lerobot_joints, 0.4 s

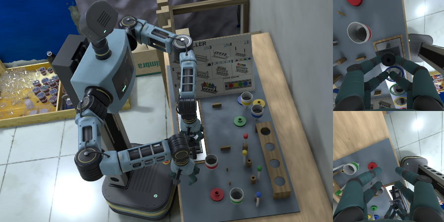R joints 120 70 -119 102 -81 87 30, 461 -361 245, 0 0 -100, -100 1 0, 27, tips 18 -22 131, 19 22 131, -19 22 131, -19 -22 131. L joints 85 -8 -93 70 -94 87 -97, 429 -122 165, 1 1 -100, -100 -8 -1, 23, tips 19 19 131, 19 -20 131, -19 -7 128, -19 9 128. Torso joints 741. Base. Camera 764 -1027 1601, -27 56 -79, 96 26 -14
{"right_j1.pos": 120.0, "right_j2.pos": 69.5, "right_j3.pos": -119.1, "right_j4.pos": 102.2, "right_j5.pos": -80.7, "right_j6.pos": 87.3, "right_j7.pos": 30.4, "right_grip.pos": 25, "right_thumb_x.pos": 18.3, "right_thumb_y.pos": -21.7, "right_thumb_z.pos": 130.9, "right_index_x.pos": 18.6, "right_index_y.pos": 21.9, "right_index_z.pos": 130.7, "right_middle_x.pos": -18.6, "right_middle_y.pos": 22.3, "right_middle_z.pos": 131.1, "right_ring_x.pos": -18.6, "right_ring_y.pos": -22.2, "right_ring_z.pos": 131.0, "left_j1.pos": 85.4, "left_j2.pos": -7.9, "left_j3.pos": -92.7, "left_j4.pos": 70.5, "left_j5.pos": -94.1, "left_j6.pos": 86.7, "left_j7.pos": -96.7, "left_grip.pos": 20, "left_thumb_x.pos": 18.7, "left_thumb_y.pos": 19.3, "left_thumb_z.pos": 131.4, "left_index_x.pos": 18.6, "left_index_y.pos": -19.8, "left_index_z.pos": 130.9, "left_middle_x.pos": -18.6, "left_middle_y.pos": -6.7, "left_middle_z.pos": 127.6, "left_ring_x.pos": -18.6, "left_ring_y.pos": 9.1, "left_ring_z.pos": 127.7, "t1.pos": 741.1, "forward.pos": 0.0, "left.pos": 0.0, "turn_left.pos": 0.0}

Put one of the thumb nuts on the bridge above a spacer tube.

{"right_j1.pos": 120.0, "right_j2.pos": 69.5, "right_j3.pos": -119.0, "right_j4.pos": 102.2, "right_j5.pos": -80.7, "right_j6.pos": 87.3, "right_j7.pos": 30.4, "right_grip.pos": 24, "right_thumb_x.pos": 18.3, "right_thumb_y.pos": -22.5, "right_thumb_z.pos": 130.7, "right_index_x.pos": 18.6, "right_index_y.pos": 21.8, "right_index_z.pos": 130.7, "right_middle_x.pos": -18.6, "right_middle_y.pos": 22.4, "right_middle_z.pos": 131.0, "right_ring_x.pos": -18.6, "right_ring_y.pos": -22.6, "right_ring_z.pos": 131.0, "left_j1.pos": 84.9, "left_j2.pos": -7.8, "left_j3.pos": -93.2, "left_j4.pos": 70.5, "left_j5.pos": -94.5, "left_j6.pos": 86.2, "left_j7.pos": -96.7, "left_grip.pos": 8, "left_thumb_x.pos": 18.7, "left_thumb_y.pos": 16.8, "left_thumb_z.pos": 131.4, "left_index_x.pos": 18.6, "left_index_y.pos": -17.3, "left_index_z.pos": 130.2, "left_middle_x.pos": -18.6, "left_middle_y.pos": -6.5, "left_middle_z.pos": 127.3, "left_ring_x.pos": -18.6, "left_ring_y.pos": 8.9, "left_ring_z.pos": 127.3, "t1.pos": 741.1, "forward.pos": 0.1, "left.pos": -0.1, "turn_left.pos": 0.0}
